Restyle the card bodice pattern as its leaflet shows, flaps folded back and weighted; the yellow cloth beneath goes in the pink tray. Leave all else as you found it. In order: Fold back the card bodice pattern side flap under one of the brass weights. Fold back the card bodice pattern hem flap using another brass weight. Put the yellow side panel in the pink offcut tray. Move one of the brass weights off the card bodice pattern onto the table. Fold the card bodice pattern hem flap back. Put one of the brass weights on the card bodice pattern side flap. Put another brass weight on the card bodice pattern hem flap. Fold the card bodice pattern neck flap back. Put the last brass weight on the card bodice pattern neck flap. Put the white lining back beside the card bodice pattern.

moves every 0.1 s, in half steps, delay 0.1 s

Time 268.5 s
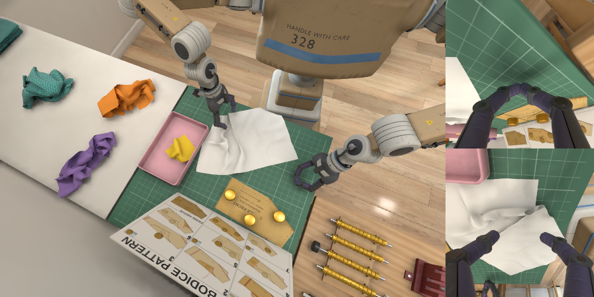C569 R493667343525596488548498587055t500464646i500536647e441583390 L551675287451586487528501404000t500508645i500497646e638597309

R498494504508540504500t500501500i500499500 L526456535498530516500i500471502
R499494503509540506500t500506499i500491498 L535472544498530516500t500518501
R497494502509540506500t500502500i500497500 L539478551499530517500
R498494501508538504500t500507499i500489498e515484483 L538480549499528517500
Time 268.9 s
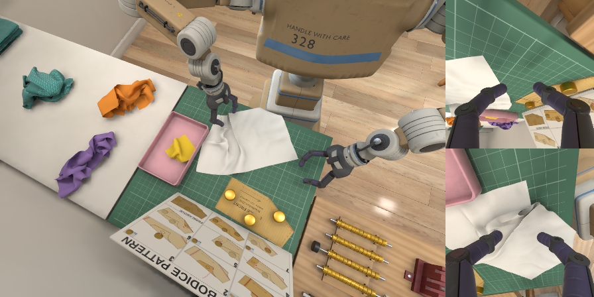C569 R492666344519597487569496572048t500468646i500532646e442582388 L555668293442581495510501400041t500529646i500471647e648596309

R497494502506538506500t500500501i500501501 L533482545499524513500
R497494502507538507500 L526486535499520510500e539498508
R497496502509540506500 L514490522e521498503
R497496502508538504500t500499500 Le504500499
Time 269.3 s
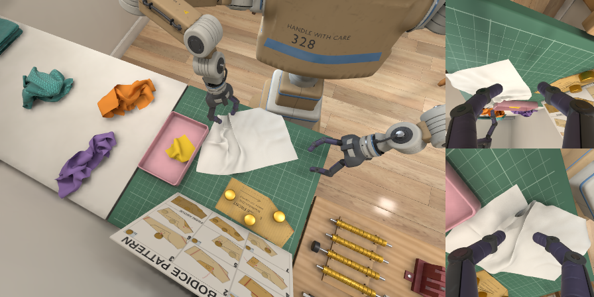C569 R491665344512599488586495550040t500471646i500528646e444579386 L562664302434575505492500400050t500534646i500467647e660597311

R497494502508540504500 L501498502500502500500
R497494502509540506500 L501498502
R497496502509540506500
R497496502506538506500
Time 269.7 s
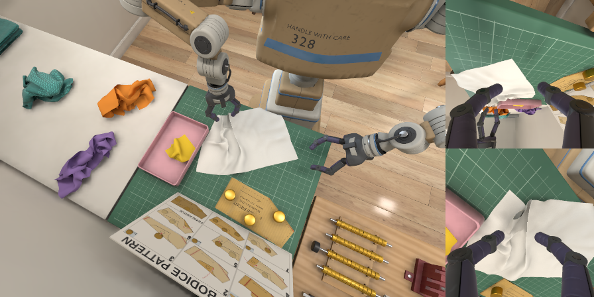C569 R490665344505600492598497520043t500470646i500529647e448576381 L562664303434574507490500401050t500534646i500467647e661597311

R495498503506536506500
R493506504508532504500
R497524502504520502500
R499540503501508502500e504520481
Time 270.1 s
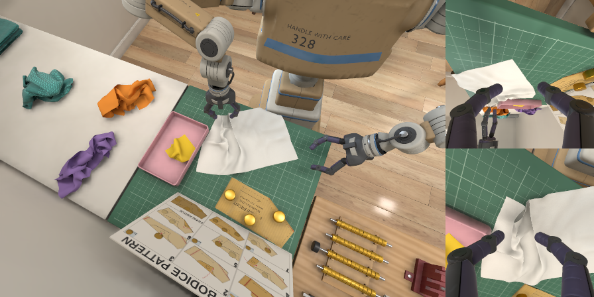C569 R488666344500600497600500495043t500470646i500529647e450577378 L562664303434574507490500401050t500534646i500467647e661597311

R499546503e504522481
R499540503
R502522503
hold
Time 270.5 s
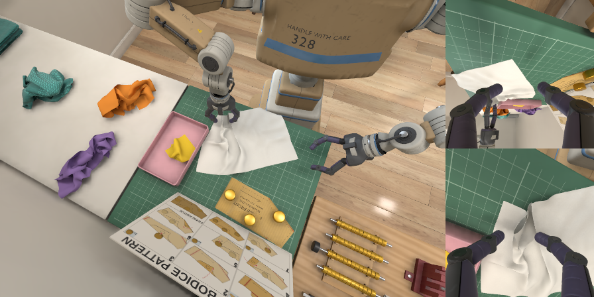C569 R488675344500600497600500493043t500470646i500529647e450581375 L562664303434574507490500401050t500534646i500467647e661597311

R501498502
hold
Rt500505500i500495500
hold
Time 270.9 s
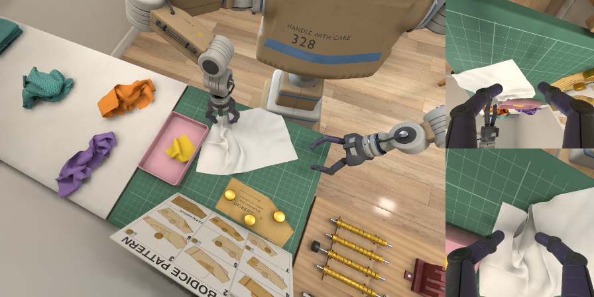C569 R488676344500600497600500494043t500470646i500529647e450581375 L562664303434574507490500401050t500534646i500467647e661597311

Rt500505500i500495500
Rt500506500i500495500
Rt500505500i500495500
Rt500505500i500495500
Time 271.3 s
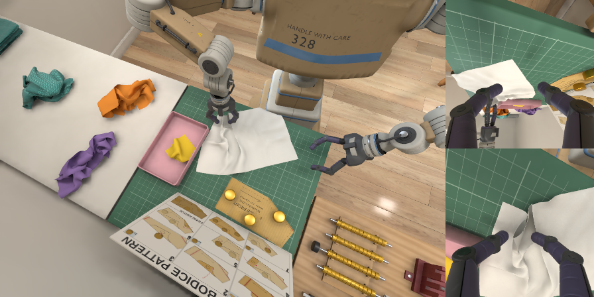C569 R488676344500600497600500494028t500478646i500523647e450581375 L562664303434574507490500401050t500534646i500467647e661597311

Rt500505500i500495500
Rt500505500i500495500
Rt500505500i500495500
Rt500505500i500495500
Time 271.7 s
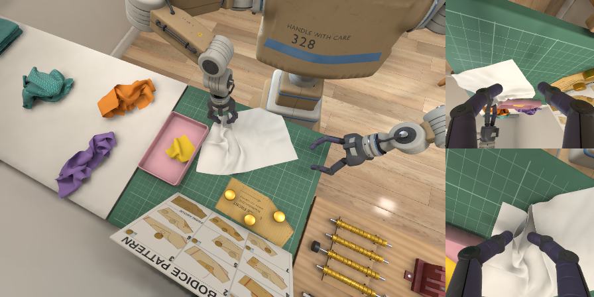C569 R488676344500600497600500494018t500483646i500518647e450581375 L562664303434574507490500401050t500534646i500467647e661597311

Rt500505500i500495500
Rt500505500i500495500
Rt500506500i500495500
Rt500505500i500495500
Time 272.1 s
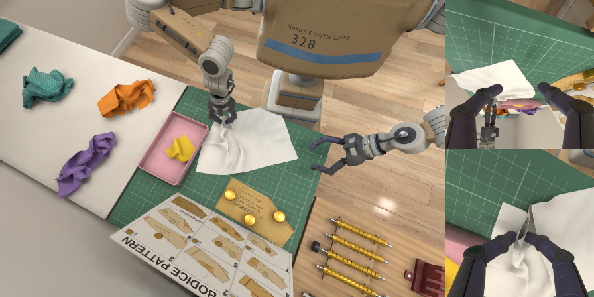C569 R488676344500600497600500494005t500490646i500511647e450581375 L562664303434574507490500401050t500534646i500467647e661597311

Rt500506500i500495500
Rt500506500i500495500
Rt500506499i500494499
Rt500506499i500492499
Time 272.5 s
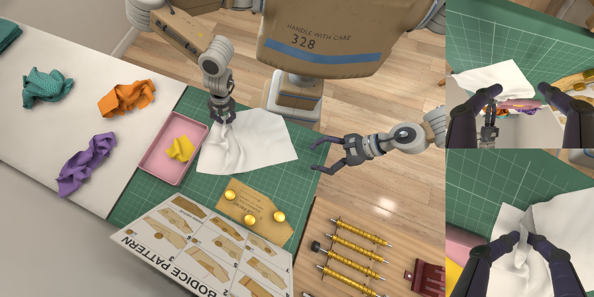C569 R488676344500600497600500494000t500494648i500510648e450581375 L562664303434574507490500401050t500534646i500467647e661597311

Rt500508496i500489495
Rt500517491i500477488
Rt500525486i500466480
Rt500526485i500464478
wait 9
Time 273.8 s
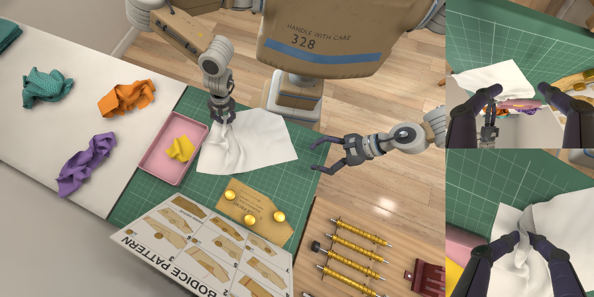C569 R488676344500600497600500494000t500495647i500510648e450581375 L562664303434574507490500401050t500534646i500467647e661597311

hold
hold
hold
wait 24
R503478501497498499500
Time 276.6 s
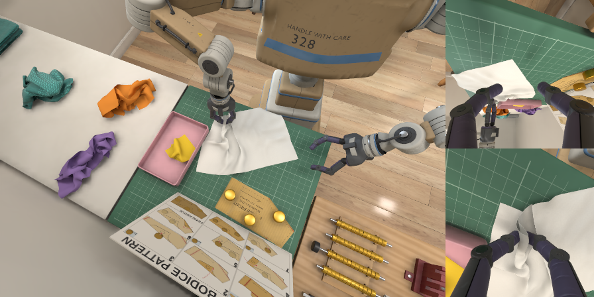C569 R488676344500600497600500494000t500495647i500510648e450581375 L562664303434574507490500401050t500534646i500467647e661597311

R503456501493496500500
R502442499491494501500
R503438498490494499500
R507436496490492499500
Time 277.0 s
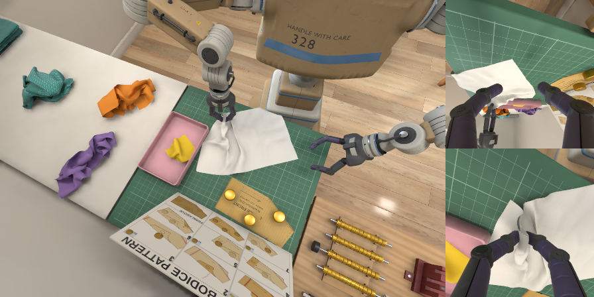C569 R488668344500600492600500496000t500495647i500510648e449577378 L562664303434574507490500401050t500534646i500467647e661597311

R508434494488492501500
R512432492486490500500
R515428490482486498500e500468536
R517426486480484499500
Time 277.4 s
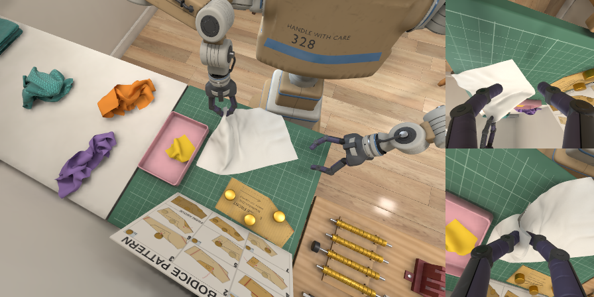C569 R490653341501598482600499504000t500495647i500510648e449569387 L562664303434574507490500401050t500534646i500467647e661597311

R520426484479484497500
R524428482481484496500
R524428482479484497500
R527430479479482497500
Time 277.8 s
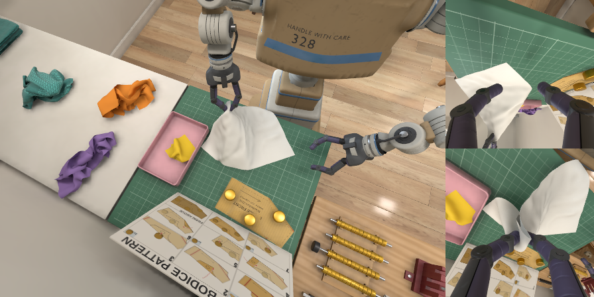C569 R495638337506594468599499516000t500495647i500510648e448565394 L562664303434574507490500401050t500534646i500467647e661597311

R532434479479484497500
R535438477481484496500
R537440473482486495500e511484505
R539446472484486494500e513484501
